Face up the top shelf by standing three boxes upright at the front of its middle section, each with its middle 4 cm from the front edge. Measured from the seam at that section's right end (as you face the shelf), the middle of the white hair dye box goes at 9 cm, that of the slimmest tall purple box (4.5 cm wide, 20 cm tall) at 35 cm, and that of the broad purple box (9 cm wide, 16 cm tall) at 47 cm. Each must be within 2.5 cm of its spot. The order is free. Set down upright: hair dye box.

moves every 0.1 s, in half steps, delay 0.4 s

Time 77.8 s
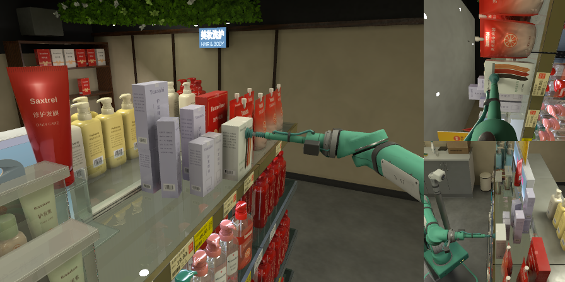C518 R525558445411500546510597520040e599571315

R450470432500484500500
R437470444500482500500
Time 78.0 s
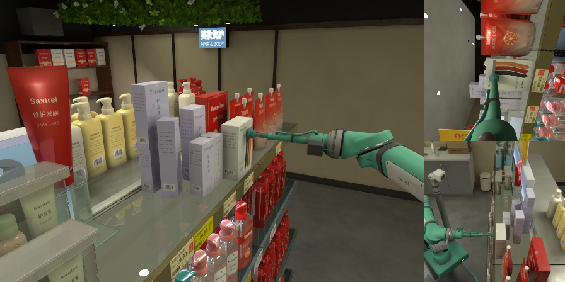C518 R526557441410500545510597520040e599572312

R427470456498480500500
R419472465498478500500
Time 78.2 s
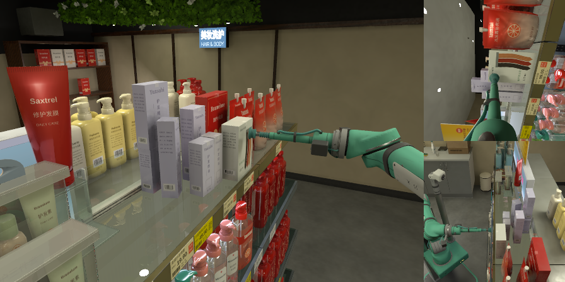C518 R524555434409500542509597521040e600573307

R418480469500476500500
R422488471502476500500
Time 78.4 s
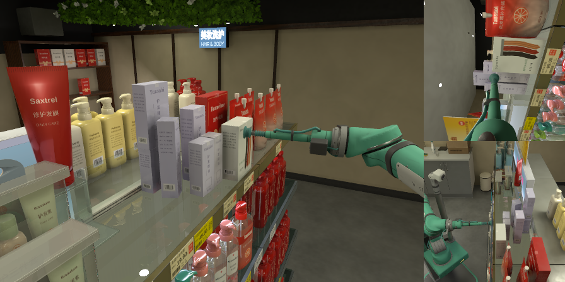C518 R519552426407500537508597521040e601573305

R437496480500482502500
R453500491500490502500
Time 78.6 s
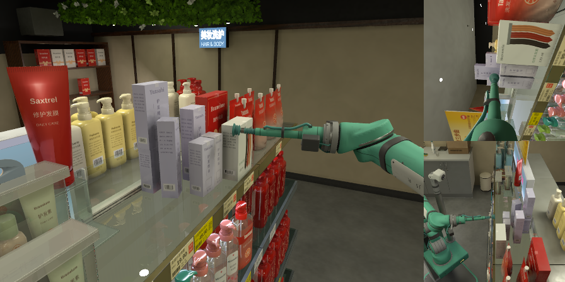C518 R511549420405500530507597521040e604573307

R474498495
R492498499500498500500
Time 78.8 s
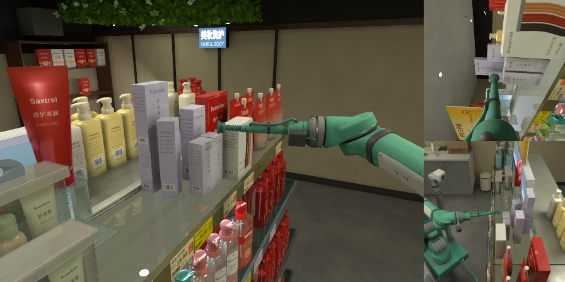C518 R502546417402501522505597522040e604572312

R502500500500498500500
hold
